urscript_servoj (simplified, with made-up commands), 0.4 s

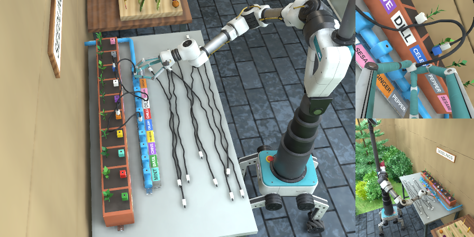R joints 42 47 -66 87 -14 -25 142, 803 -237 880, 91 18 -37, 35 -82 45, 10, tips 0 -13 198, -6 7 194, -11 4 198. Torso joints 359. Base. Camera 602 1166 2294, 0 -62 -78, -100 0 0
servoj([0.7408, 0.8189, -1.1478, 1.5151, -0.2476, -0.4404, 2.4744])
rq_move(241)
set_thumb([0.000, -0.013, 0.198])
set_index([-0.006, 0.007, 0.194])
set_middle([-0.011, 0.004, 0.198])
set_torso([0.359])
set_base([0.000, 0.000, 0.0000])

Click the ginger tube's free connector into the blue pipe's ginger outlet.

servoj([0.7104, 0.7943, -1.1230, 1.4726, -0.3072, -0.4105, 2.5059])
rq_move(190)
set_thumb([0.000, 0.020, 0.183])
set_index([-0.028, -0.017, 0.177])
set_middle([0.029, -0.017, 0.175])
set_base([0.000, 0.000, -0.0001])
